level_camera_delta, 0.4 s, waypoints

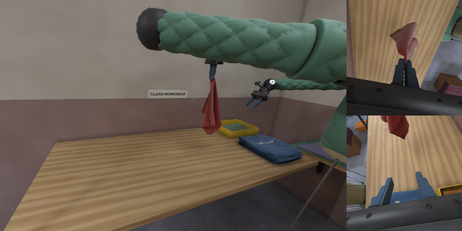R 573 202 1080, -64 71 -29, -40 0 91, 49. L 227 26 929, 0 100 0, 40 0 -92, 4. Base. Camera 531, 2 28 96, 100 -7 0

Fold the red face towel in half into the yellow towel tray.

R502500500500500500500 L502499500500500500498 B503418500
